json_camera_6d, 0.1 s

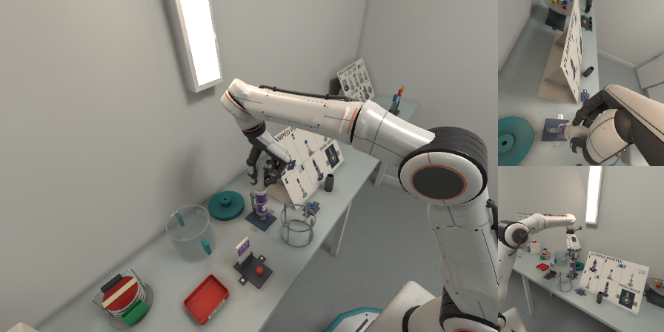R 38 45 749, -22 85 47, 91 0 42, 21, tips 21 45 176, 35 87 177, 8 88 178, -14 58 82, -31 58 75. Base. Camera 702, -9 -79 -60
{"arm": {"position": [0.038, 0.045, 0.749], "rotation": [-0.358, -0.524, 0.773, 0.907, 0.002, 0.422], "gripper": 0.021, "thumb": [0.021, 0.045, 0.176], "index": [0.035, 0.087, 0.177], "middle": [0.008, 0.088, 0.178], "ring": [-0.014, 0.058, 0.082], "little": [-0.031, 0.058, 0.075]}, "base": [0.000, 0.000, 0.000]}

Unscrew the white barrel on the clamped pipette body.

{"arm": {"position": [0.036, 0.043, 0.749], "rotation": [-0.755, -0.342, 0.560, 0.640, -0.199, 0.742], "gripper": 0.006, "thumb": [0.025, 0.079, 0.163], "index": [0.031, 0.071, 0.172], "middle": [0.008, 0.070, 0.170], "ring": [-0.014, 0.060, 0.080], "little": [-0.030, 0.059, 0.072]}, "base": [0.000, 0.000, 0.000]}
